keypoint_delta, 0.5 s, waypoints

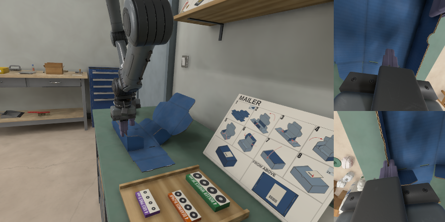R -169 329 729, 0 100 7, 89 -3 46, 2. L -157 333 861, 15 97 -21, -88 3 -48, 0. Base. Camera 395, 2 29 96, 100 -6 0

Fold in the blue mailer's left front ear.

R500506499502500501494500497 L379466539534496504533491506 B500500500
